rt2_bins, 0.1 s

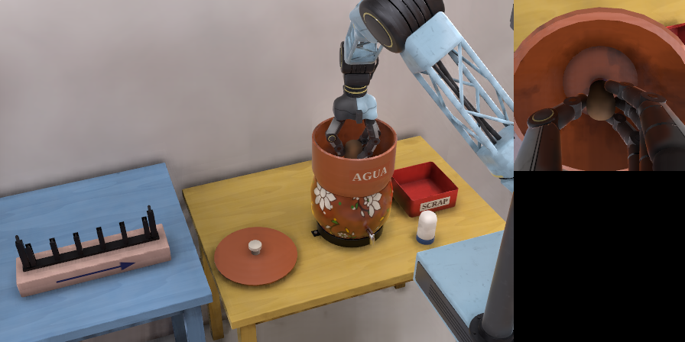R 676 147 281, 0 0 -100, -22 -98 0, 44, tips 0 -32 177, 30 17 177, 0 35 179, -30 16 178. Camera -662 785 1286, 78 -21 -59, -29 -96 -5

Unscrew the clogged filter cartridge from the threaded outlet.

0 128 128 128 128 128 165 207 128 128 128 128 129 128 128 128 128 128 128 128
